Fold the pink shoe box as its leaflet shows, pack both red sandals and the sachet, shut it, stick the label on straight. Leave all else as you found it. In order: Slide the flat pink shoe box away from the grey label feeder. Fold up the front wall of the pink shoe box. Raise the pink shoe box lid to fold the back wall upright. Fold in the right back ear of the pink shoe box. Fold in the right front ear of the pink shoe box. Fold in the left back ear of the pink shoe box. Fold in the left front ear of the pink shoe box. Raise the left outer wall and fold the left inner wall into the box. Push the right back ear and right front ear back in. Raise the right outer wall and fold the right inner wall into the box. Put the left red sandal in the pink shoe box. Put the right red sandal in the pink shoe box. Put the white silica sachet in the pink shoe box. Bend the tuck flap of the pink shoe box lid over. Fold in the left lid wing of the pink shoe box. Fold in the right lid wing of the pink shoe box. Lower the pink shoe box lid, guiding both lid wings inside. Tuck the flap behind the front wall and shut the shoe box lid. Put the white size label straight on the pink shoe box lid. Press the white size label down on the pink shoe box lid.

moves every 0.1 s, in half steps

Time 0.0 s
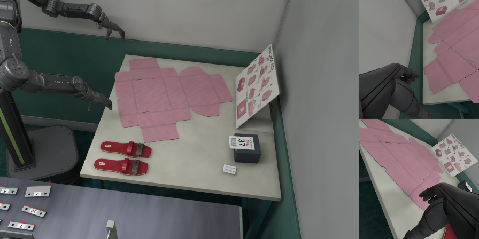C546 R415793548500600500593500536080t513490603i518589604m503590605r489590602l476588586e354704494 L420771666500600500407500464081t513510603i518411604m503411605r489410602l476412586e331739692

R496498501 L496498501
B501497500
B504490499
B508480497
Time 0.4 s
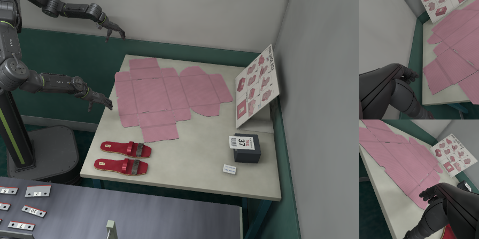C546 R416793546500600500593500536080t513490603i518589604m503590605r489590602l476588586e355704493 L421771665500600500407500464081t513510603i518411604m503411605r489410602l476412586e332739691

B513469495
B517459494
B520451493
R502502495 L502500495 B522445492
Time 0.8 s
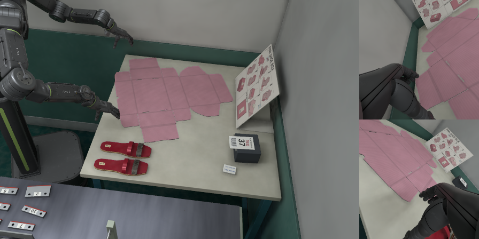C546 R429793530500600500594500534080t513490603i518589604m503590605r489590602l476588586e364704480 L435771648500600500406500466081t513510603i518411604m503411605r489410602l476412586e345739678

B523442491
B524440491
B524439491
B524440492
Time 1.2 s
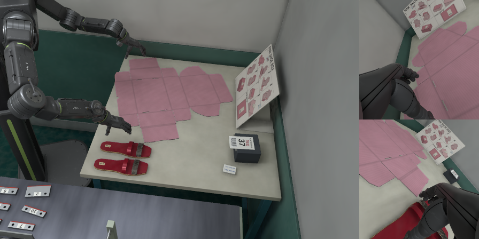C546 R445793507500600500595500532080t513490603i518589604m503590605r489590602l476588586e379704459 L454771625500600500405500468081t513510603i518411604m503411605r489410602l476412586e364739657

B523445492
B520451493
B517458494
B514466495
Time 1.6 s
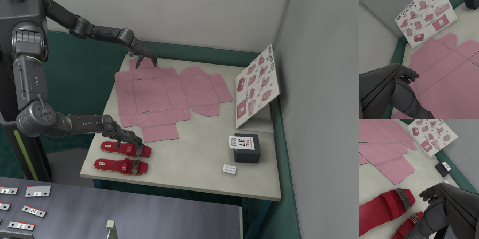C546 R457794488500600500595500530080t513490603i518589604m503590605r489590602l476588586e391704440 L469771606499600500405500470081t513510603i518411604m503411605r489410602l476412586e380739640

B510476496
B505487498
hold
hold
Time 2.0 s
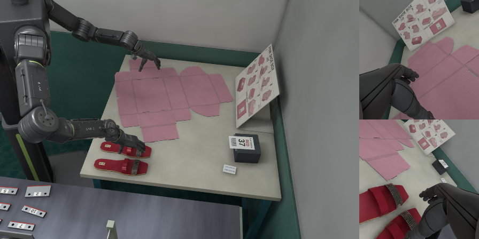C546 R460793484500600500596500529080t513490603i518589604m503590605r489590602l476588586e395704434 L473771602500600500404500471081t513510603i518411604m503411605r489410602l476412586e385739634

hold
hold
hold
hold
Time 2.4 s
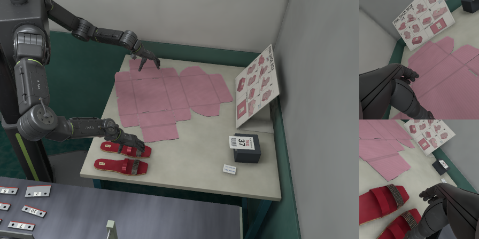C546 R460793484500600500596500529080t513490603i518589604m503590605r489590602l476588586e395704435 L473771602500600500404500471081t513510603i518411604m503411605r489410602l476412586e385739634

hold
hold
hold
hold
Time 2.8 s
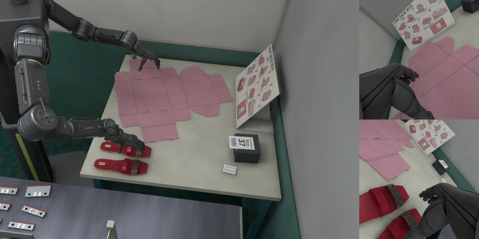C546 R460793484500600500596500529080t513490603i518589604m503590605r489590602l476588586e395704435 L472771602500600500404500471081t513510603i518411604m503411605r489410602l476412586e385739634

L498498501
Re503500497 Le508504505
R498496501e507498495 L498496501e519492527
Re511496494 L498496501e531480548
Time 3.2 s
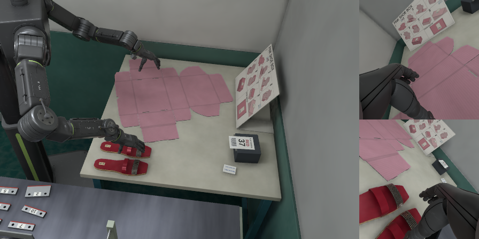C546 R460793484500600500596500529080t513490603i518589604m503590605r489590602l476588586e395704434 L473771601500600500404500471081t513510603i518411604m503411605r489410602l476412586e386739635

Re512494493 Le538466561
Re515492494 Le540462560
Re519488495 Le539462554
Re523484498 Le537466546
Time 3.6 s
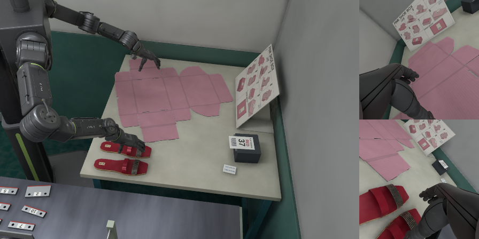C546 R460793484500600500596500529080t513490603i518589604m503590605r489590602l476588586e397703433 L473771602500600500404500471081t513510603i518411604m503411605r489410602l476412586e392734644

Re526480501 Le534468540
Re527476505 Le530474534
Re526474507 Le528478528
Re526474512 Le524484523
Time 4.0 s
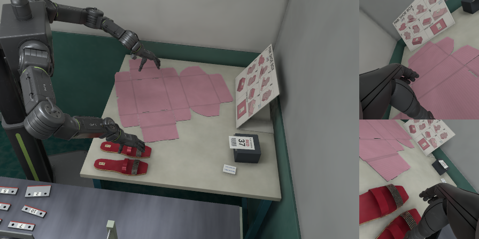C546 R460793484500600500596500529080t513490603i518589604m503590605r489590602l476588586e402699434 L473771602500600500404500471081t513510603i518411604m503411605r489410602l476412586e397730650

Re520478514 Le520488518
Re514482514 L496498501e516490515
R496498500e509486512 Le512492510
Re504492511 Le512494508
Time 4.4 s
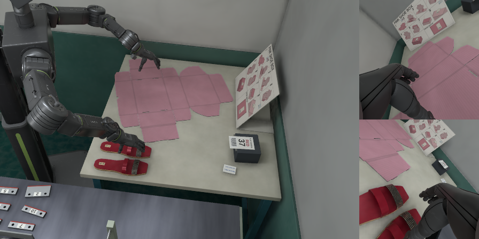C546 R460793484500600500596500529080t513490603i518589604m503590605r489590602l476588586e404696436 L473771602500600500404500471081t513510603i518411604m503410605r489410602l476412586e399728653

Re504494509 Le508496505
Re501498508 L498500501e508500503
R498500501
hold
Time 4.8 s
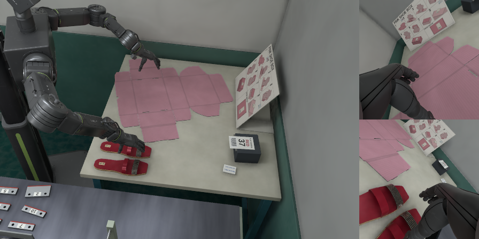C546 R460793484500600500596500529080t513490603i518589604m503590605r489590602l476588586e404695437 L473771602500600500404500471081t513510603i518411604m503410605r489410602l476412586e400728653

hold
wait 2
Le505470502
L497500499e511428502
Le516394498
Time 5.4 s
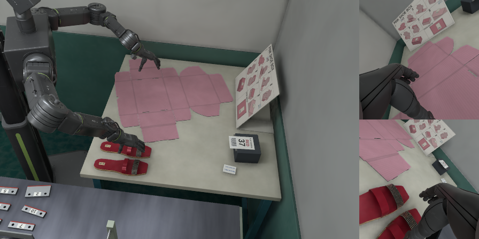C546 R460793484500600500596500529080t513490603i518589604m503590605r489590602l476588586e404695437 L473771602500600500404500471081t513510603i518411604m503411605r489410602l476412586e401724654

Le515380490
Le515372477
Le513370465
Le513374450
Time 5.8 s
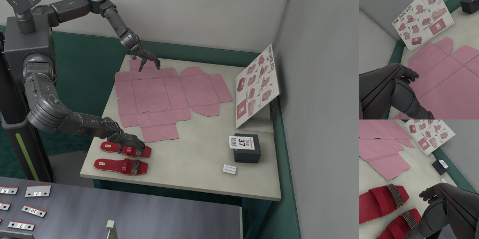C546 R460793484500600500596500529080t513490603i518589604m503590605r489590602l476588586e404695437 L473771601500600500404500471081t513510603i518411604m503410605r489410602l476412586e404705651

Le510376436
Le509380422
L496498506e508388407
Le505412417
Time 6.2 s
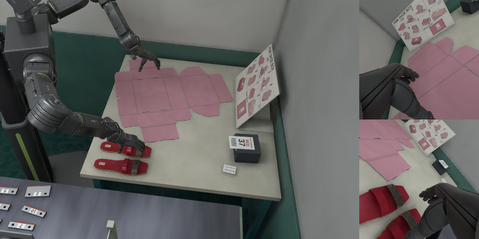C546 R460793484500600500596500529080t513490603i518589604m503590605r489590602l476588586e404695437 L473771601500600500404500471081t513510603i518411604m503410605r489410602l476412586e405686640

hold
hold
hold
hold
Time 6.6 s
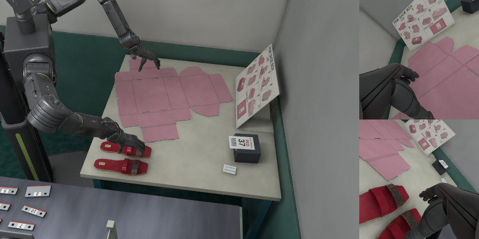C546 R460793484500600500596500529080t513490603i518589604m503590605r489590602l476588586e404695437 L472771602500600500404500470081t513510603i518411604m503410605r489410602l476412586e405679634

hold
L498498501
R497498499
R503498497499500498500
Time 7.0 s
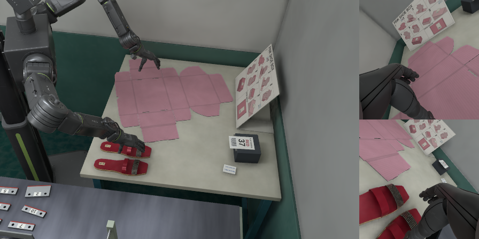C546 R460793484500600500596500529080t513490603i518589604m503590605r489590602l476588586e404695437 L473771602500600500404500470081t513510603i518411604m503410605r489410602l476412586e405679634

R519496488495502493500e493516492
R543496477491504486500e489538487
R568496464484506480500e485564482
R590498455479508478500e484592480
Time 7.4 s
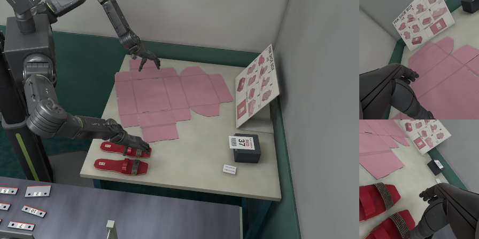C546 R467793480507600495596495528080t513490603i518589604m503590605r489590602l476588586e403699436 L473771602500600500404500470081t513510603i518411604m503410605r489410602l476412586e405679634

R605502454475508479500e487620483 Le502502499
R611510465474504486500e499644496
R612518490473498495500e520662518
R611524529475486507500e547664544
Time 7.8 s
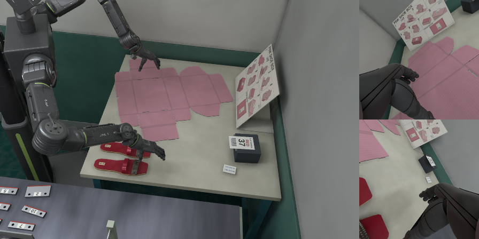C546 R485795474513597481596492526080t513490603i518589604m503590605r489590602l476588586e401719434 L473771602500600500404500470081t513510603i518411604m503410605r489410602l476412586e405679634

R607522575478472517500e573660575
R603510626486452525500e598638602
R594490670490434525500e614612626
R581464704494418524500e623580644
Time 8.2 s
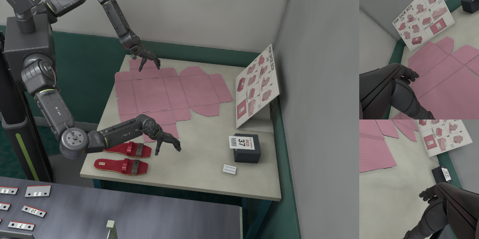C546 R501797492506597476587507549080t513490603i518589604m503590605r489590602l476588586e414742447 L473771602500600500404500470081t513510603i518411604m503410605r489410602l476412586e405679634

R566440721496408518500e621546651
R548420719498406511500e611516648
R531412700500410506500
R517412669502422499500
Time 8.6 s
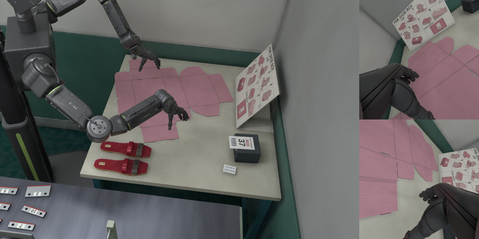C546 R509786525510597478553514584080t513490603i518589604m503590605r489590602l476588586e432747469 L473771602500600500404500470081t513510603i518411604m503410605r489410602l476412586e405679634

R507428628501438497500
R501448583503458497500
hold
R498486518
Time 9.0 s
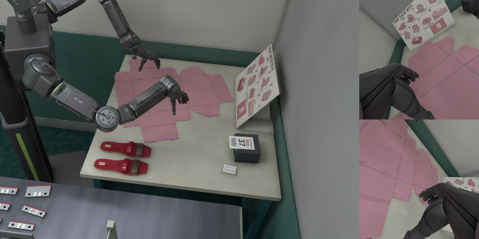C546 R510778538516597482532512594080t513490603i518589604m503590605r489590602l476588586e439744480 L473771602500600500404500470081t513510603i518411604m503410605r489410602l476412586e405679633

hold
hold
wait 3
R494498500
hold
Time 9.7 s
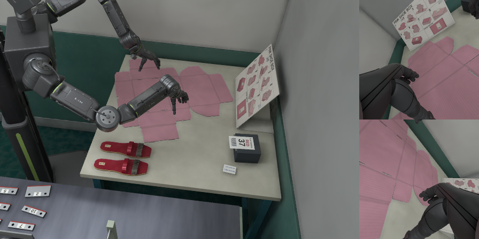C546 R510778539516597482532512594080t513490603i518589604m503590605r489590602l476588586e439744481 L473771602500600500404500470081t513510603i518411604m503410605r489410602l476412586e405679633

hold
hold
L498502507503500501500
R496508501 L500514540513496506500e504526518
